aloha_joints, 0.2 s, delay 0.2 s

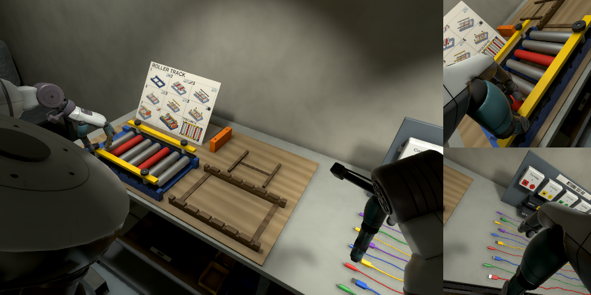R joints 105 59 -45 126 -111 102 -126, 634 -257 320, 0 0 -100, 100 0 0, 119, tips 21 -14 152, 30 130 154, 6 130 155. L joints 101 117 -81 114 110 -46 -26, 439 657 127, 0 0 -100, -96 27 0, 34, tips 23 -31 153, 30 -85 154, 6 -86 155. Torso joints 412. Base. Camera 129 -287 795, 59 56 -59, 72 -70 6
[1.768, 2.048, -1.405, 1.995, 1.921, -0.806, -0.448, 0.28, 0.023, -0.031, 0.153, 0.030, -0.085, 0.154, 0.006, -0.086, 0.155, 1.826, 1.037, -0.784, 2.193, -1.932, 1.774, -2.196, 1.00, 0.021, -0.014, 0.152, 0.030, 0.130, 0.154, 0.006, 0.130, 0.155, 0.412, 0.000, 0.000, 0.000]

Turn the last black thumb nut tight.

[1.651, 2.103, -1.356, 2.077, 1.624, -0.686, 0.098, 0.17, 0.022, -0.042, 0.151, 0.030, -0.079, 0.153, 0.006, -0.082, 0.154, 1.822, 1.038, -0.786, 2.193, -1.934, 1.771, -2.197, 1.00, 0.021, -0.014, 0.152, 0.030, 0.130, 0.154, 0.006, 0.130, 0.155, 0.414, 0.000, 0.000, 0.000]
